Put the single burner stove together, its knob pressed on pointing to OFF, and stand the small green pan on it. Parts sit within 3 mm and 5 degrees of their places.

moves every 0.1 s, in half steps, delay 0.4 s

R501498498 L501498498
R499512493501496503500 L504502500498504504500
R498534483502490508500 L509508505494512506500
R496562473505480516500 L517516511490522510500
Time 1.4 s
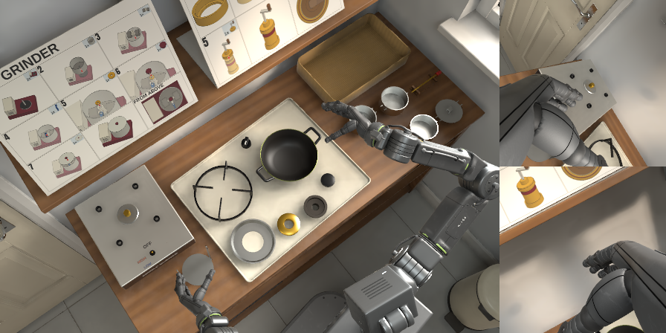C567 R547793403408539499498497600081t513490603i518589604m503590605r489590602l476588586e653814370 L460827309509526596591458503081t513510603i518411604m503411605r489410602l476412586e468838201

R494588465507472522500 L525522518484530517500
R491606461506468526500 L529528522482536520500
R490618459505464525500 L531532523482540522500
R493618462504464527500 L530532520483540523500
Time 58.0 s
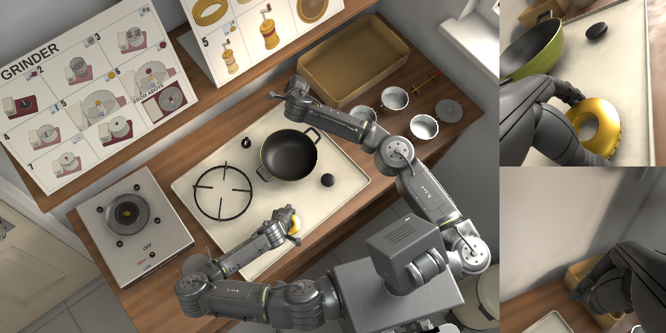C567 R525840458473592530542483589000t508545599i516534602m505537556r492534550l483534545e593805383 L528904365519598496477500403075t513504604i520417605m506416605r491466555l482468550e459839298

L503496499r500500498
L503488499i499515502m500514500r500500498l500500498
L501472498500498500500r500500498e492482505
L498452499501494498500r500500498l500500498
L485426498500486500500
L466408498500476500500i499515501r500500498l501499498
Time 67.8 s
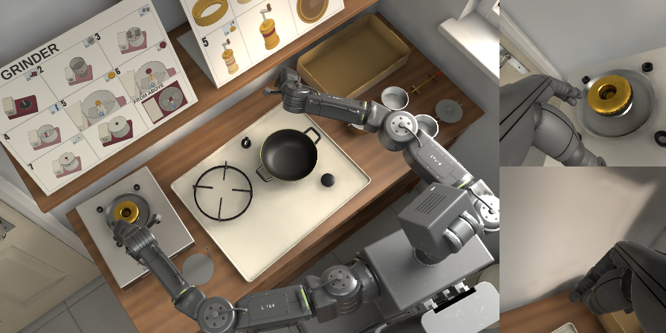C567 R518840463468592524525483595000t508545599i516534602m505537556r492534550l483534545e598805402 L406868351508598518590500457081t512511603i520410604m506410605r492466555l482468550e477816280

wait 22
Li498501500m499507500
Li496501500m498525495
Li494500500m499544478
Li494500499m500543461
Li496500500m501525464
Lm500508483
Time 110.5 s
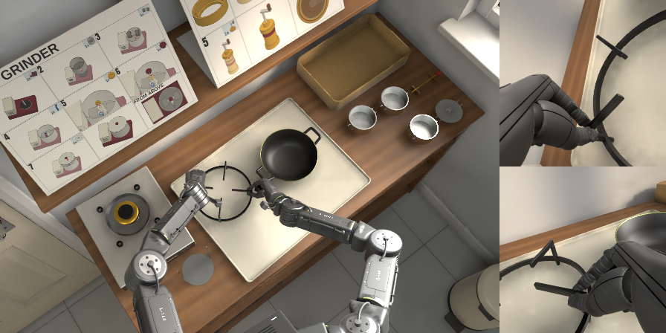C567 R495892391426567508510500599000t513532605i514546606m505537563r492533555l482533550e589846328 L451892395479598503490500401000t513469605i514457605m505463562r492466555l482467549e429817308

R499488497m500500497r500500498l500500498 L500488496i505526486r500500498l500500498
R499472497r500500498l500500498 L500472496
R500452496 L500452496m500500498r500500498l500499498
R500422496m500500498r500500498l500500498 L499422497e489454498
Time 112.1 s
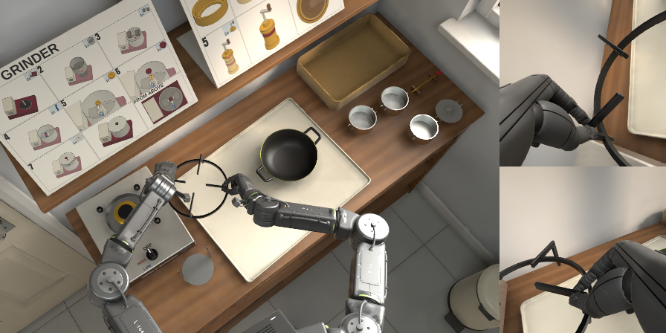C567 R473863383427567510514500599000t513533604i514545605m505538553r491535547l482535543e578836337 L429862389480598503486500401000t513467604i514456606m505462553r491465547l482465543e411800297

R371498450500504500500e366500478 L371496458500504500500e464522455
R373498451e365496468 L373496459e470524461
R376500451500504500500e368482463 L376498458e476526467
R389510456e379476460 L387510462501502503500e483530478
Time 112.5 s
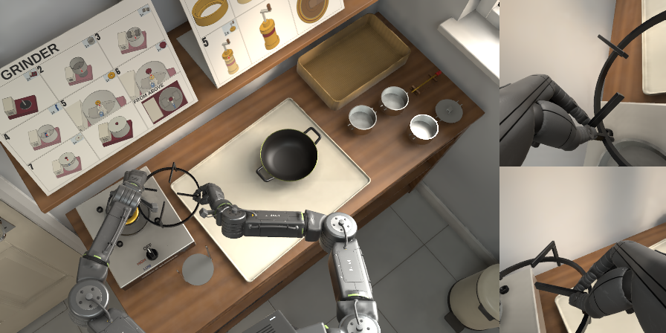C567 R451862375427567512516500599000t513533604i514545605m505538553r491535547l482535543e557838339 L407862382480598503484500401000t513467604i514456606m505462553r491465547l482465543e401801287

R406524462502504501500e398480457 L406524467501504503500e493534489
R442538477 L441538478
R472544488 L472542488
R498532496 L496530495
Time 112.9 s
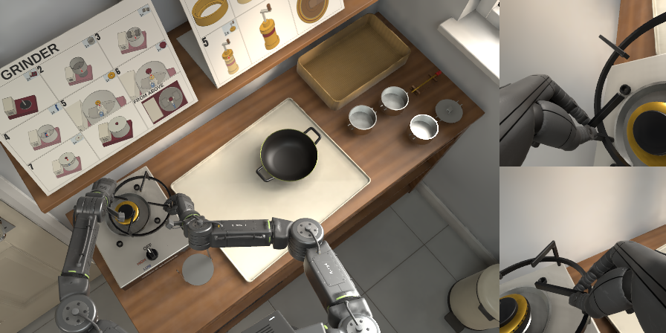C567 R429863367427568513518500598000t513533604i514545605m505538553r491535547l482535543e535838334 L385862376481598504483500402000t513467604i514456606m505462553r491465547l482465543e394804279

R505518499 L504514498
hold
hold
L502496497
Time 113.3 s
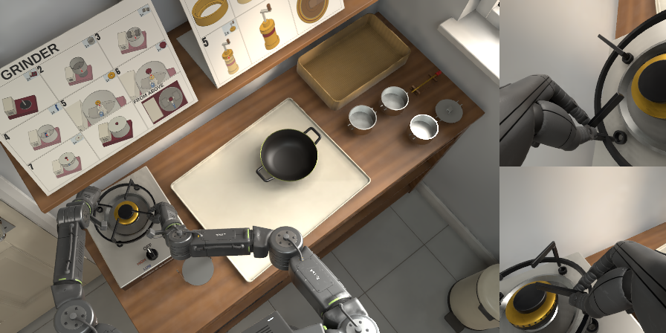C567 R418869364428567514519500598000t513533604i514545605m505538553r491535547l482535543e521836328 L374869372480598504481500402000t513467604i514456606m505462553r491465547l482465543e393810277

hold
R505498499 L504498500
R505502499 L506502501500502500500
R504506500500502500500 L505504503
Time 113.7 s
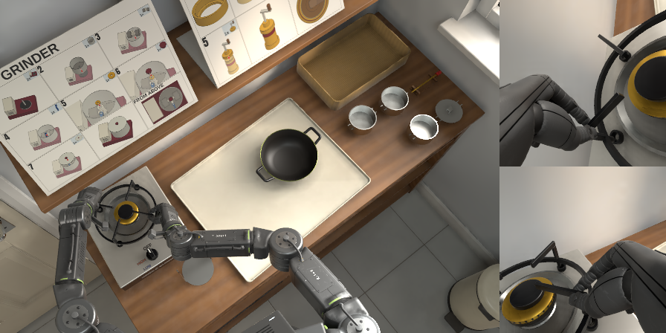C567 R418871364427567514519500598000t513533604i514545605m505538553r491535547l482535543e521838327 L374870372480598504481500402000t513467604i514456606m505462553r491465547l482465543e393811277

R504508500 L504508505500502500500
R504508500500504500500 L502508504500502500500
R504510500 L503508502
R505510499 L505506499
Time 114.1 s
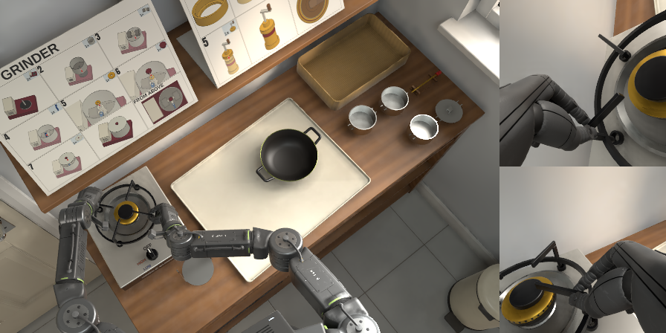C567 R418871364427567514519500598000t513533604i514545605m505538553r491535547l482535543e521838327 L374871373480598504480500402000t513467604i514456606m505462553r491465547l482465543e393811277

R505510496 L505508496
R505508496 L505508496
hold
hold
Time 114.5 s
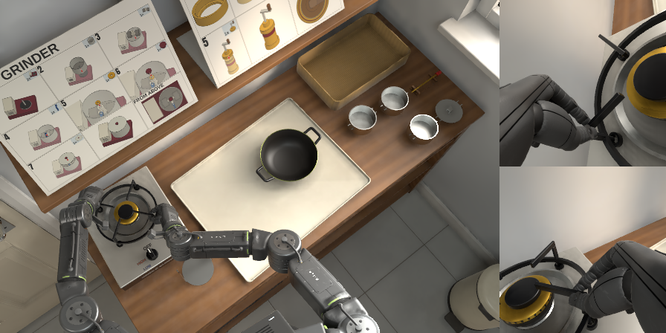C567 R418873365428567516521500598000t513533604i514545605m505538553r491535547l482535543e520838326 L374873374480598504479500402000t513467604i514456606m505462553r491465547l482465543e394813279

hold
Rt503521490i504479489r500501500 L503498499t503477489i504521489r500499500
Rt501509497i502491497 Lt501490496i501509496
R505496499t500499500i500501500r500499500 L503496499t500501500i500499500r500501500
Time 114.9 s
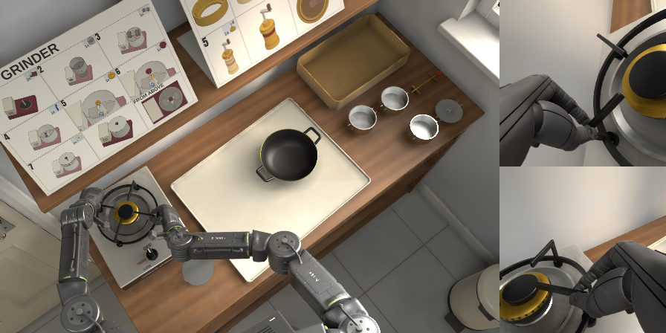C567 R418875364428567516521500598000t513534604i514545605m505538553r491535547l482535543e520839326 L375874374480598505479500402000t513467605i514456606m505462553r491465547l482465543e395814279

R507492497t500499500r500499500 L504492498r500501500
R514480497t500498500i499501500 L504478498t500501500i500498500
R522466495t500498500i499502500 L508462495t500501500i500498500
R530456493t500496500i499504500m500500501 L512448496t500503500i500495500
R533452492t500493500i499507500m500501503r500500501l500499503e529482525 L513442494t499507500i499490500m500500503r500502502l500501503
R527458493m500499505r500499505e526476523 L512448496t499506500i499492500m500501504r500501505
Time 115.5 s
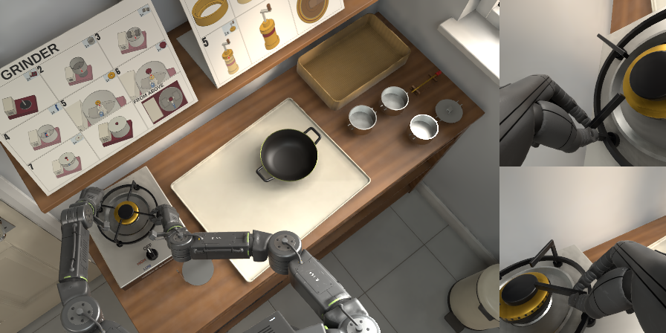C567 R419875364428567516521500598000t513532604i514547606m505538553r492535547l482535543e520839326 L375874374480598505479500402000t514470605i514455606m505462553r491465547l482465543e395814279

R520466494t500496500m500497505r500499504l500499505e515476518 L508460495m500501507l501502503
R514480497t500498500m500498504e507484511 L505478496r500500503l501502503
Rm500499503r500500502l501499503e506490506 L504488498m500499503r500500502
Lm500500502r500500502
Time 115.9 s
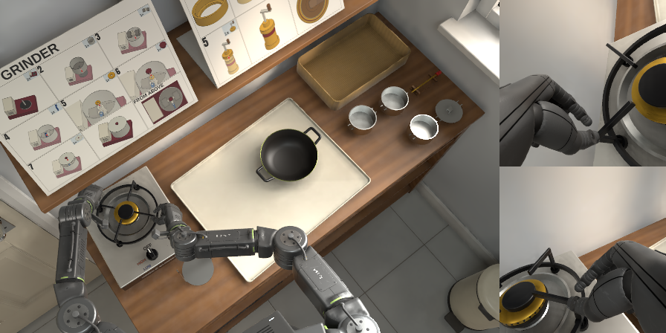C567 R422869363428567516521500598004t513528604i513551605m505538554r492535547l482535544e525838329 L376867374480598505479500402005t513473605i514450605m506462553r491466548l482466544e393810278

Rm500500502r500500502 Lm500500502l500500501
Rr500500502l500500501 Lr500500502
Lt500499500l500500501
Rm500501501r500500502
